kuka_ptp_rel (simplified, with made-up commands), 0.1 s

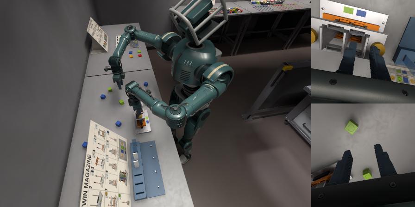R joints 102 63 -112 111 -88 78 81, 417 -300 169, -1 0 -100, -57 -82 1, 40. L joints 87 13 -93 93 91 -88 59, 410 -7 168, -8 2 -100, 35 94 -1, 24. Torso joints 500. Base. Camera 626 581 919, -33 -58 -74, -86 51 -1

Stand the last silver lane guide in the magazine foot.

L: PTP_REL {A1 0.05, A2 0.01, A3 0.03, A4 0.06, A5 -0.01, A6 -0.01, A7 0.20}
L: GRIP(26.3)
